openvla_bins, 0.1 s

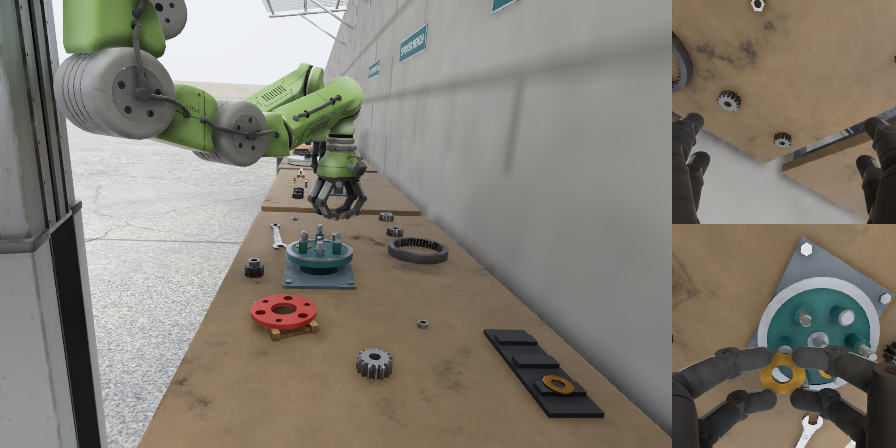R 2 -12 923, -5 96 26, -84 10 -54, 14, tips 19 -16 130, 18 14 130, -18 12 130, -18 -14 130. L 5 -163 1194, 30 82 48, -74 -12 66, 126, tips 18 74 147, 18 -74 147, -18 -74 147, -18 74 147. Base. Camera 346, 5 -96 -26

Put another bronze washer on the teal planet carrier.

128 131 129 128 128 128 0 128 128 128 128 128 128 128 128 128 128 128 128 128 128 128 128 128 128 255 128 128 128 128 128 128 128 128 128 128 128 128 128 128 128
